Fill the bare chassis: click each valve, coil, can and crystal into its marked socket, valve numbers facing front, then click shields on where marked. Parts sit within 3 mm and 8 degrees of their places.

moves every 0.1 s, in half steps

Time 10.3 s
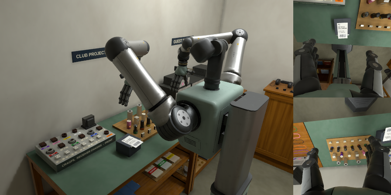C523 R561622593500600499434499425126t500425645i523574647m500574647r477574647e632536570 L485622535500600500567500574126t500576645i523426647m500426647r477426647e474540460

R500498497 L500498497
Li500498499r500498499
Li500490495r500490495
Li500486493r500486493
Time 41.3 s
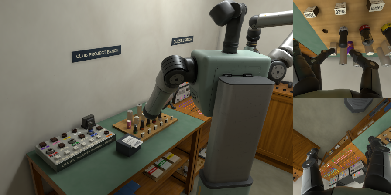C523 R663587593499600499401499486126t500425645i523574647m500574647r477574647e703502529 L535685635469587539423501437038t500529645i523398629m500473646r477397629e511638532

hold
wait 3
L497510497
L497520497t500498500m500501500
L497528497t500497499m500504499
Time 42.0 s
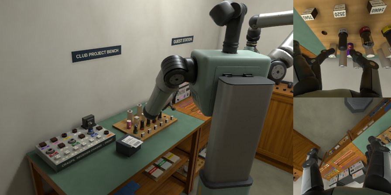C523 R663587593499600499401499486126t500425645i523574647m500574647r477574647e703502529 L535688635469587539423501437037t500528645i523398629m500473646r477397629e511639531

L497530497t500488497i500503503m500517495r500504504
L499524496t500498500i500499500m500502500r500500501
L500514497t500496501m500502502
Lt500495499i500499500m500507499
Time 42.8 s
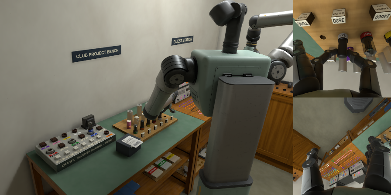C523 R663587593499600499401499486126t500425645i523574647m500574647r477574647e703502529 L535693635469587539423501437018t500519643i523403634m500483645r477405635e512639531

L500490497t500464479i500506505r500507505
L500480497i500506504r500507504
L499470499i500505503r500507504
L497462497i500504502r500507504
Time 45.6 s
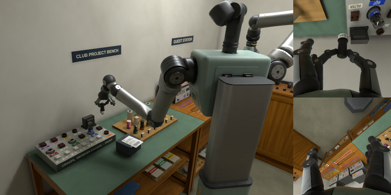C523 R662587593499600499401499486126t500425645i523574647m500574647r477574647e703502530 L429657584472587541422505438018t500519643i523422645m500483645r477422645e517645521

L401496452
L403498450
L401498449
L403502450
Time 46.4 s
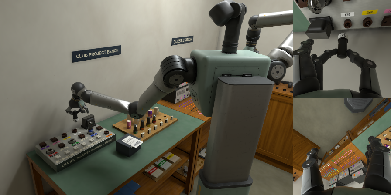C523 R662587593499600499401499486126t500425645i523574647m500574647r477574647e703502529 L390665566473587542422506438018t500519643i523422645m500483645r477422645e491634524

L477552486
L493542493
L500526497
L503516497
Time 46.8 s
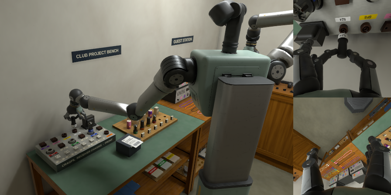C523 R662587593499600499401499486126t500425645i523574647m500574647r477574647e703502530 L388674565473587542422505438018t500519643i523422645m500483645r477422645e489634520

L501506499
hold
hold
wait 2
L504496499
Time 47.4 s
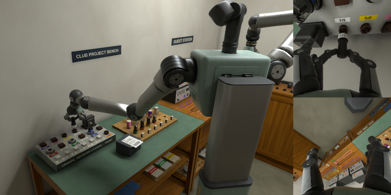C523 R662587593499600499401499486126t500425645i523574647m500574647r477574647e703502530 L388675565472587541422505438018t500519643i523422645m500483645r477422645e490635520

L507496499
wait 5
L501496499
hold
hold
hold
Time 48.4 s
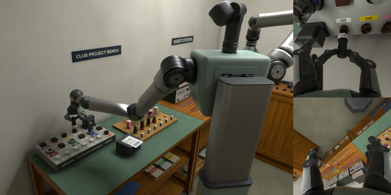C523 R662587593499600499401499486126t500425645i523574647m500574647r477574647e703502530 L388675565473587542422505438018t500519643i523422645m500483645r477422645e490635520

L501504501499498501500
L500512503496496501500
L501512501
L501508499
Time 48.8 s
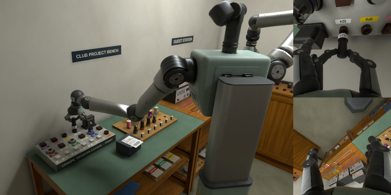C523 R662587593499600499401499486126t500425645i523574647m500574647r477574647e703502530 L388677565471587539423503436018t500519643i523422645m500483645r477422645e490636518

L501512499
L501514499e504502501
L501512499
L504510501
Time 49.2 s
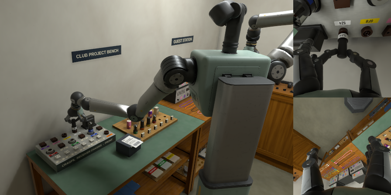C523 R662587593499600499401499486126t500425645i523574647m500574647r477574647e703502530 L388679565472587540423504436018t500519643i523421644m500483645r477422645e490636519

L504510501
hold
hold
hold
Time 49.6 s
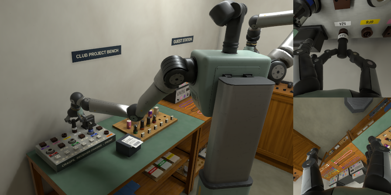C523 R662587593499600499401499485126t500425645i523574647m500574647r477574647e703502530 L388679565472587540423505437018t500519643i523421644m500483645r477422645e490635519

L503500503
L504494501
L503486500
L501480499
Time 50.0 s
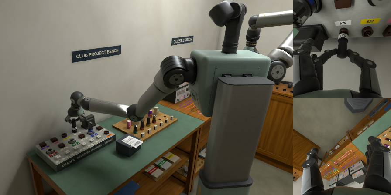C523 R662587593499600499401499486126t500425645i523574647m500574647r477574647e703502530 L388678566472587540423504437018t500519643i523422645m500483645r477422645e490636519

L501480499
L503484497
hold
hold
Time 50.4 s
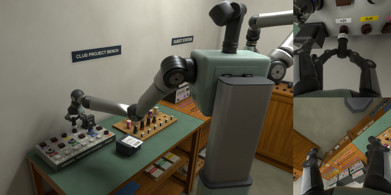C523 R662587593499600499401499486126t500425645i523574647m500574647r477574647e703502529 L388676566471587539423503436018t500519643i523422645m500483645r477422645e490636519

hold
hold
hold
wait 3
L500500497
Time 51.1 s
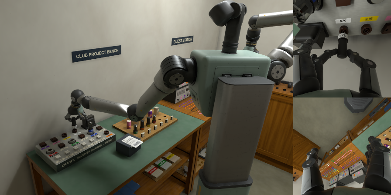C523 R662587593499600499401499486126t500425645i523574647m500574647r477574647e703502530 L388676565471587539423503436018t500519643i523422645m500483645r477422645e490636519

L500504497
L501506499
L501506499
L501510499
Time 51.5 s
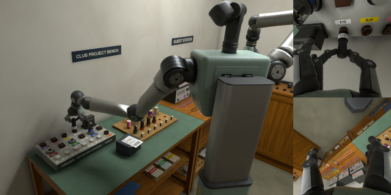C523 R662587593499600499401499486126t500425645i523574647m500574647r477574647e703502530 L388678565471587539423503436018t500519643i523422645m500483645r477422645e490636519

L501514499
L501512499
L503510500
L503510500
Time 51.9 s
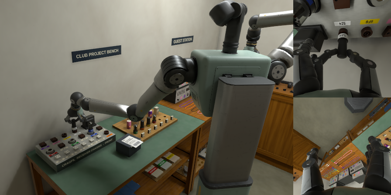C523 R662587593499600499401499486126t500425645i523574647m500574647r477574647e703502530 L388679565472587540423504436018t500519643i523420644m500483645r477422645e490636518

hold
hold
hold
L504500501
L504492501497498503500
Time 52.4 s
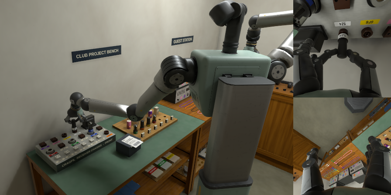C523 R662587593499600499401499486126t500425645i523574647m500574647r477574647e703502530 L388679565473587540423505437018t500519643i523421644m500483645r477422645e490635519

L501486501
L501480499
L503480497
L503484497
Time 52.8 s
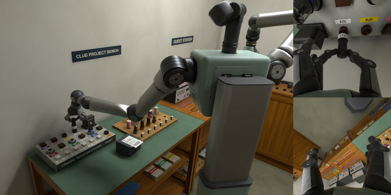C523 R662587593499600499401499486126t500425645i523574647m500574647r477574647e703502530 L388676566471588539423503436018t500519643i523422645m500483645r477422645e490636519

hold
hold
hold
hold
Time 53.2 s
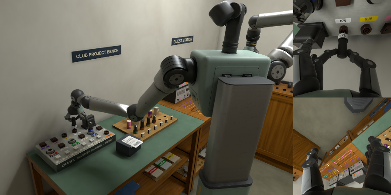C523 R662587593499600499401499486126t500425645i523574647m500574647r477574647e703502530 L388676565471588539423503436018t500519643i523422645m500483645r477422645e490636519

hold
L500498497
hold
hold
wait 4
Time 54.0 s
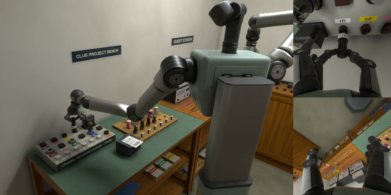C523 R662587593499600499401499486126t500425645i523574647m500574647r477574647e703502530 L388676565471588539423503436018t500519643i523422645m500483645r477422645e490636519

L501500499
L501504501
L500506500
L501506499
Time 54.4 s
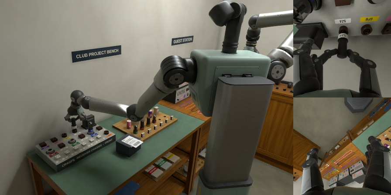C523 R662587593499600499401499486126t500425645i523574647m500574647r477574647e703502530 L388677566471588539423503436018t500519643i523422645m500483645r477422645e490636518

L503510497
L503514497
L501512499
L501512501
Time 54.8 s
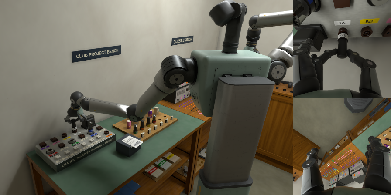C523 R662587593499600499401499486126t500425645i523574647m500574647r477574647e703502530 L388679565472587539423504436018t500519643i523420644m500483645r477422645e490636518

L501512501
hold
hold
hold
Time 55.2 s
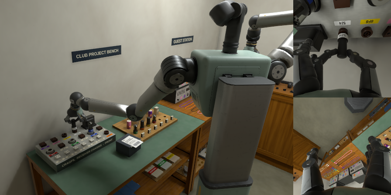C523 R662587593499600499401499486126t500425645i523574647m500574647r477574647e703502530 L388679565473587540423505436018t500519643i523420644m500483645r477422645e489635518

L504502501
L504496501
L503488500
L503482500
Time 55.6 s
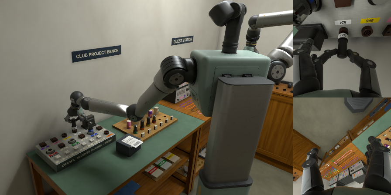C523 R662587593499600499401499486126t500425645i523574647m500574647r477574647e703502530 L388678566472588539423504436018t500519643i523422645m500483645r477422645e489635518

L501480499
L503486497
L501490496
L501496499
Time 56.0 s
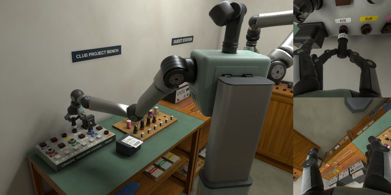C523 R662587593499600499401499486126t500425645i523574647m500574647r477574647e703502529 L388676566471588539423503436018t500519643i523422645m500483645r477422645e490635519

hold
hold
hold
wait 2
L504500496
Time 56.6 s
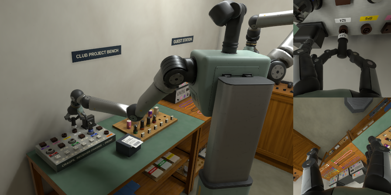C523 R662587593499600499401499486126t500425645i523574647m500574647r477574647e703502530 L388676566471588539423503436018t500519643i523422645m500483645r477422645e490635519

L506502494
L504504496
L503506497
L501512499
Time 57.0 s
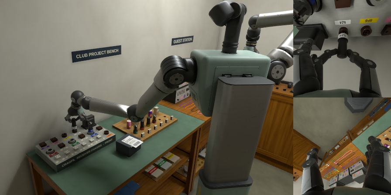C523 R662587593499600499401499486126t500425645i523574647m500574647r477574647e703502530 L388678565471588539423503436018t500519643i523422645m500483645r477422645e490636518

L501514499
L500512497
L501510499
hold
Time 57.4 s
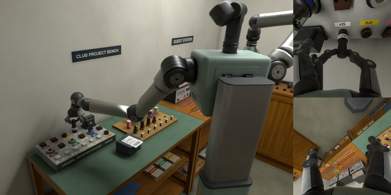C523 R662587593499600499401499486126t500425645i523574647m500574647r477574647e703502530 L388679565472587540423504436018t500519643i523420644m500483645r477422645e490636518

L501506501
L501506501
hold
hold
L503498500
